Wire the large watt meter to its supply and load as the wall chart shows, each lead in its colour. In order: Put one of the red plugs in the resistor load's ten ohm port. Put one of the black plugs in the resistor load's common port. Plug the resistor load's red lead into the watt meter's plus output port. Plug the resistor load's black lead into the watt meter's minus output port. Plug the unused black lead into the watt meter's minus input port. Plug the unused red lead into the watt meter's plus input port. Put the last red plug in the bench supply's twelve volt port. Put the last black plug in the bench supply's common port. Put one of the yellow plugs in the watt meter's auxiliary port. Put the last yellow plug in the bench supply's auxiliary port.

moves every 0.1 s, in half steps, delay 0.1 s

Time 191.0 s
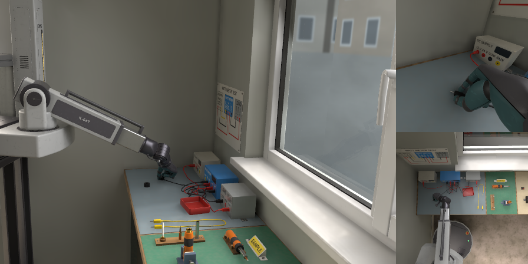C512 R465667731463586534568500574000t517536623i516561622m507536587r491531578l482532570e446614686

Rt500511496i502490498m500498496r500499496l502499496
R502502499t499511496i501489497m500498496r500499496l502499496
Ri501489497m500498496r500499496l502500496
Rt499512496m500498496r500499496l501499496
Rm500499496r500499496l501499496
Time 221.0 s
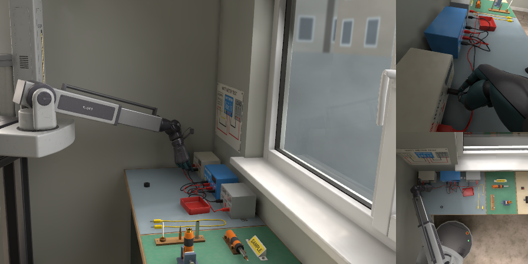C512 R501662753542584533504535406000t511545620i516560622m506538579r492529565l483531558e457604748

Rt505513494i502483494m500498500r500500502l500501504
Rt505497500i501496499m500498505r499502505l500500505
Rt504486502i499505501m500499504r499501509l500501510
Rt504484502i499506501r499501506l500501505
Rt503485502i499506501m500501502r500501503l500501503
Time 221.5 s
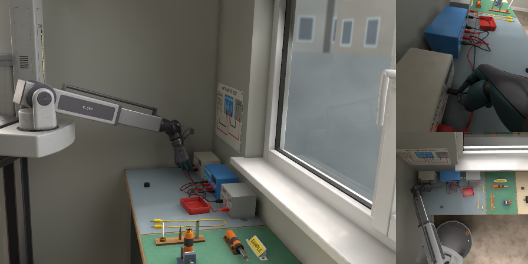C512 R501662753542584534504535406000t513541620i516561622m506536581r491531571l482531563e457604748

Rt501494500m500500505r500501502l500501502
Rt500499500i500501500
Ri500499500l500501502
Rr500500501l500501502
hold
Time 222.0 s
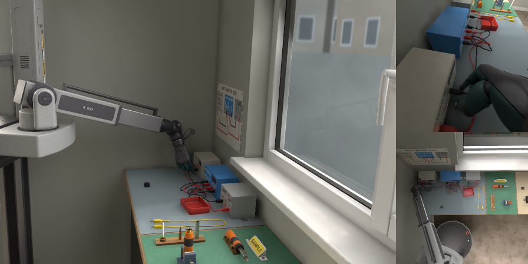C512 R502662753543584534505535407007t515529622i515566623m506536587r491532578l482533569e457604748

Rt500501500r500499501
hold
R500498498502498500500l501500501
R497498495503492497500
R496498493501484494500
R494498490502480492500l500500501
R494498492501482494500
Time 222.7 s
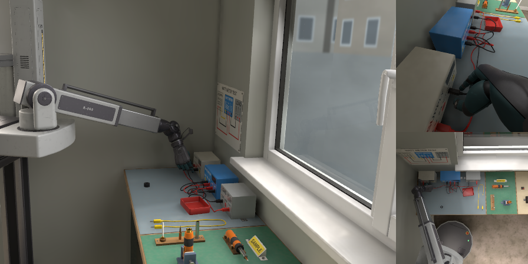C512 R501662753542582538514536408007t516530622i515566623m506536587r491531578l482532570e455604745

R495498495501490496500
hold
hold
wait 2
R492484492t500497500i500503500
R484468482500496502500
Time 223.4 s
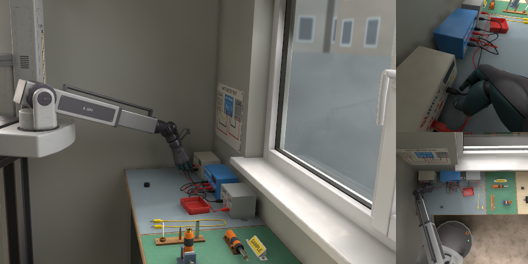C512 R500661752542581542521536409007t516530622i515566623m506536587r491531578l482532570e451603741

R480456464497484503500
R478454443494470507500t500498500
R483462426491454510500
R487472417489442512500
R491480416487440509500
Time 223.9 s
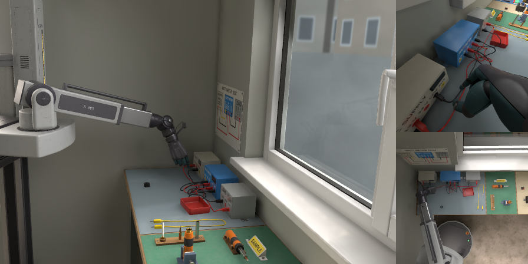C512 R494650738524585547544533416012t515526622i515569623m506536587r491531578l482532570e446592721

R495486417486440507500
R495488417484438506500
R495490419482438506500
R495492419483438504500
R495494419483438502500
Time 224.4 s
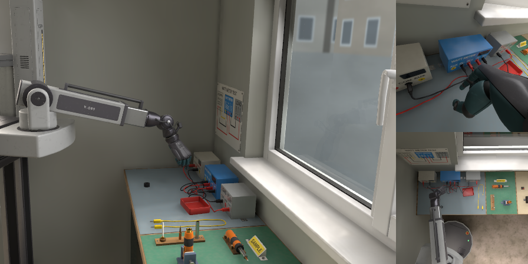C512 R491647718495591540579528446012t515526622i515569623m506536587r491531578l482532570e447588701

R493496418484436500500
R491496418484436498500
R491498416484438496500
R491500416485438494500
R491500416485438492500
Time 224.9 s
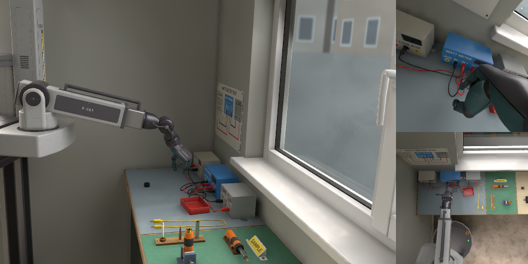C512 R488646692478596515598522502012t515526622i515569623m506536587r491531578l482532570e448586674

R489500415488440491500
R490502413492440492500
R490502411494440492500
R489502409496438491500
R488502405498436491500
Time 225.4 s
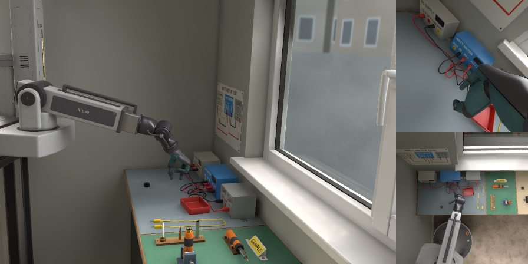C512 R485646670483599497586516548012t515526622i515569623m506536587r491531578l482532570e447586656

R489502399501436494500
R490502395505436497500
R492500393510438502500
R493498391511438507500
R494498394510440511500
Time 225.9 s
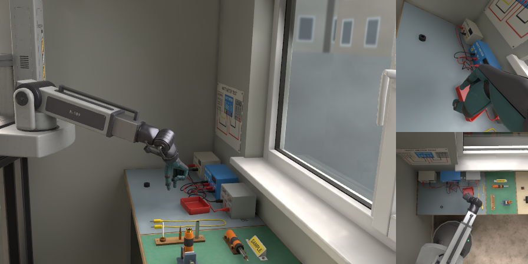C512 R482646643493600494544508589012t515526622i515569623m506536587r491531578l482532570e454588626

R495502398509444514500
R495506410508452516500
R493512424504460517500
R493520443503468515500
R493526459502476511500
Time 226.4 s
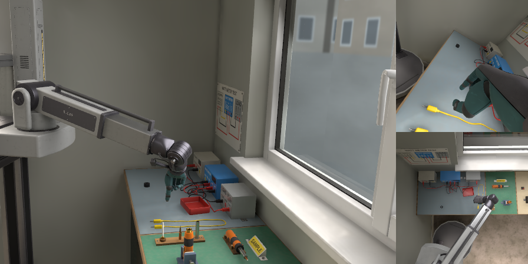C512 R479648615484599498494501600012t515526622i515569623m506536587r491531578l482532570e472594599

R494528474500486508500
R495524486499494504500
R497514497498498501500
R498504500
hold
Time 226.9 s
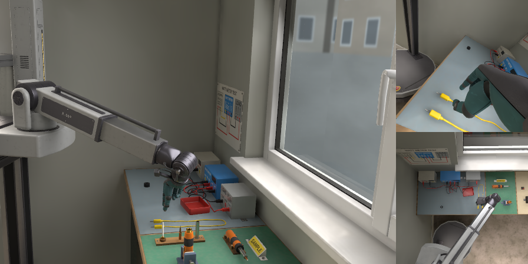C512 R478653611480598497484500599012t515526622i515569623m506536587r491531578l482532570e474598596

hold
hold
R494514499t500501500
R486528499500498500500
R480538497
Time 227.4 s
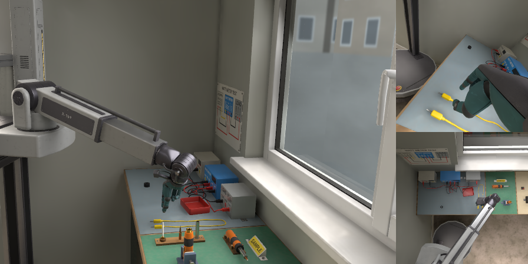C512 R476655610480598496484500599012t515526622i515569623m506536587r491531578l482532570e474599596

R479542495
R484540496
R492534498
R496526499
R498518500
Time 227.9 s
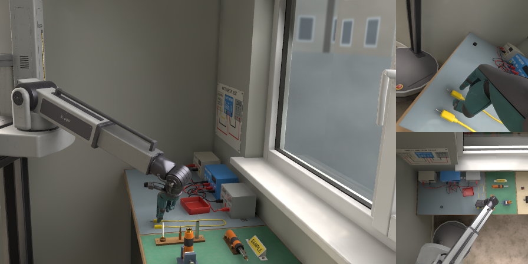C512 R472666610480598496484500599011t515527622i515569623m506536587r491531578l482532570e470608596

hold
hold
R502502500t499503500i500495499
Rt500505500i501494499
hold
Rt499506499i500501500
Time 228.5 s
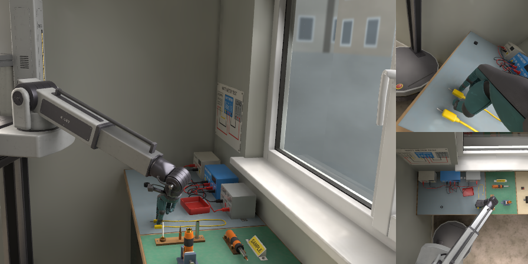C512 R472667610480598496484501599008t516527622i516564622m506536587r491531578l482532570e470610596

Rt499506499
Rt499506500
Ri499506501
Rt499506500
Rt500507499
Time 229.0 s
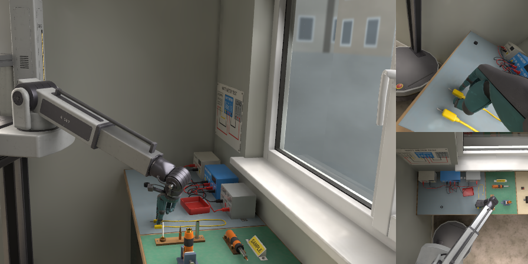C512 R472667610480598496484501599007t515530623i515568623m506536587r491531578l482532570e470610596

Rt500508499i500501500
Rt499509499
hold
Rt499508499
Rt500509498
Rt500510498
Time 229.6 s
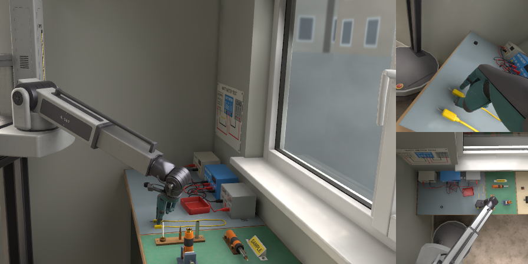C512 R472667610480598496484501599005t515534624i515570623m506536587r491531578l482532570e470610596

Rt500505498i500498500
Rt500508496i501493499m500500498r500500498l501500500
Rt500512494i501488498m500498496r500499496l501499496
Rt501513495i502488498m500498496l502499496
Rt500508497i501494499m500498496r500499496l502499496
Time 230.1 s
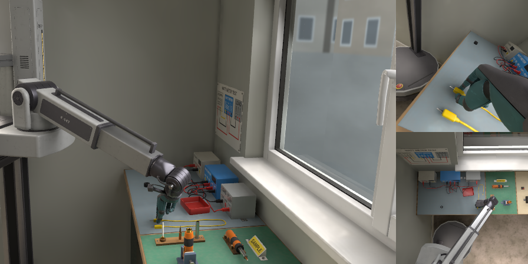C512 R472667610480598496483500599000t516542621i515565622m506536585r491531576l482532568e470610596

Rt500510496i501491498m500498496r500499496l502500496
Rm500498496r500499496l501499496
Rm500498496r500499496l501499496
Rm500498496r500499496l500499496
Rt501510496m500499496r500499496
